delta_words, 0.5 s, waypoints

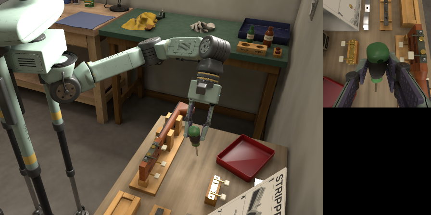R 112 526 641, -19 84 -51, -94 0 35, 33. Base. Camera 689, 1 57 82, 100 -3 0

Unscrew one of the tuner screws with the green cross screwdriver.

R left 2 up 1 near 4 tipaway 19 tipright 7 close 33 B500500500
